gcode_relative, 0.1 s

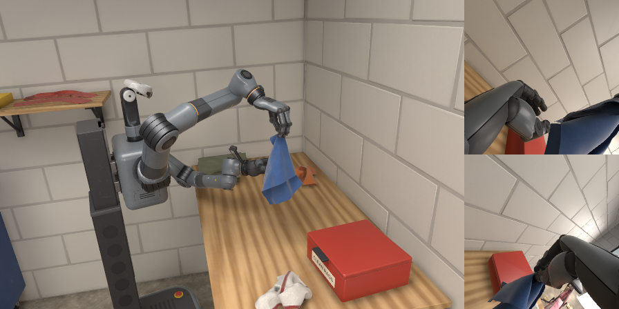R 492 -414 454, 12 -21 -97, 49 -84 25, 0, tips 14 40 124, 24 50 125, 6 53 126, -13 48 121. L 511 -317 279, 2 -99 13, -100 -2 0, 18, tips 17 -32 122, 25 -66 124, 6 -67 124, -14 -68 121. Base. Camera -80 -1425 844, 33 87 -37, 92 -38 -6

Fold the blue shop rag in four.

T2 G91 G1 X1.0 Y-6.7 Z1.2 A0.8 B0.1 C-0.5 S24.0
T2 M100 (thumb) 0.1 2.6 0.1
